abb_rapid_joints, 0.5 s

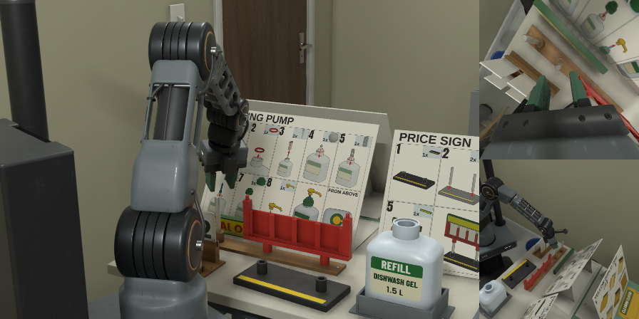R joints -39 24 101 18 38 135, 434 353 162, 11 33 -94, 95 -30 1, 36. Torso joints 489. Camera -455 -869 663, 59 76 -29, 79 -62 -2
MoveAbsJ [-39.4,24.2,101.2,17.6,38.3,134.6], vmax, fine, tool0;
g_MoveTo 35.8;
Set_torso [488.5];

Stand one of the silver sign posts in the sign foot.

MoveAbsJ [-40.2,28.7,99.9,18.9,35.5,133.4], vmax, fine, tool0;
